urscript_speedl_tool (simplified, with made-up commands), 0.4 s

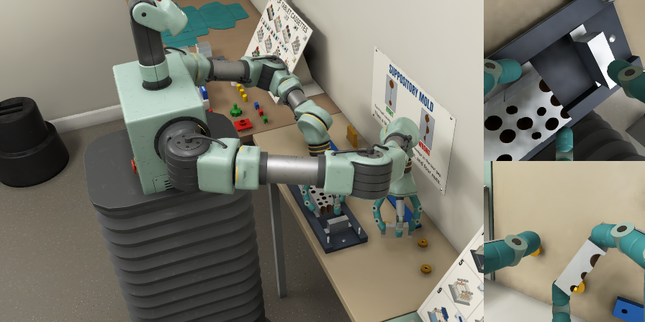R 291 1069 1060, -5 91 -42, 12 42 90, 54, tips 0 -32 145, 34 15 146, -34 15 146. L 137 1103 1202, 12 92 -38, 26 -40 -88, 83, tips 0 50 147, 43 -25 147, -43 -25 147. Base. Camera 1164, -6 61 79, 100 10 0

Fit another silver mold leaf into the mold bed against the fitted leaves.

right: speedl(in_tool([0.060, -0.112, 0.032, -0.01, -0.62, -1.35]), a=5)
right: rq_move(184)
right: set_thumb([0.000, 0.000, 0.000])
right: set_index([0.000, 0.000, 0.000])
right: set_middle([0.000, 0.000, 0.000])
left: speedl(in_tool([0.048, -0.122, -0.113, -0.05, 0.28, -0.60]), a=5)
left: rq_move(102)
left: set_thumb([0.000, 0.000, 0.000])
left: set_index([0.000, 0.000, 0.000])
left: set_middle([0.000, 0.000, 0.000])
set_base([0.000, 0.000, 0.000])
